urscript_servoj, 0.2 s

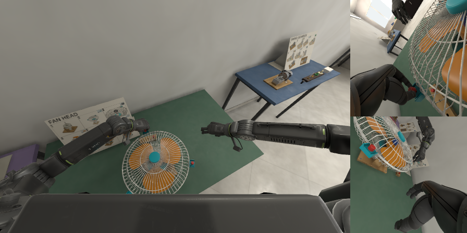R joints 79 66 -122 116 49 -11 -8, 423 -191 212, 32 2 -95, 24 97 10, 61, tips 13 3 105, 20 76 106, 6 76 105, -8 34 55, -18 33 50. L joints 19 51 -45 110 -129 47 153, 457 177 186, 23 10 -97, -44 90 -1, 1, tips 12 -30 104, 13 -50 105, 6 -38 53, -9 -36 47, -18 -35 43. Torso joints 869. Base. Head 0 54. Camera 125 -1 790, 58 0 -81, 0 -100 0
servoj([1.3826, 1.1492, -2.1206, 2.0328, 0.8593, -0.1892, -0.1385]) # right
rq_move(62) # right
set_thumb([0.013, 0.003, 0.105]) # right
set_index([0.020, 0.076, 0.106]) # right
set_middle([0.006, 0.076, 0.105]) # right
set_ring([-0.008, 0.034, 0.055]) # right
set_little([-0.018, 0.033, 0.050]) # right
servoj([0.3374, 0.8832, -0.7864, 1.9174, -2.2541, 0.8168, 2.6791]) # left
rq_move(251) # left
set_thumb([0.012, -0.030, 0.104]) # left
set_index([0.013, -0.050, 0.105]) # left
set_middle([0.006, -0.038, 0.053]) # left
set_ring([-0.009, -0.036, 0.047]) # left
set_little([-0.018, -0.035, 0.043]) # left
set_torso([0.869])
set_base([0.000, 0.000, 0.0000])
set_head([0.0013, 0.9486])

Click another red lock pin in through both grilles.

servoj([1.3903, 1.1463, -2.1262, 2.0315, 0.8669, -0.1892, -0.1410]) # right
rq_move(61) # right
set_index([0.020, 0.076, 0.105]) # right
servoj([0.3447, 0.8805, -0.8107, 1.8916, -2.2531, 0.7935, 2.6724]) # left
rq_move(255) # left
set_thumb([0.018, -0.059, 0.088]) # left
set_index([0.019, -0.021, 0.088]) # left
set_torso([0.868])
set_base([0.000, 0.000, -0.0003])
set_head([0.0042, 0.9501])
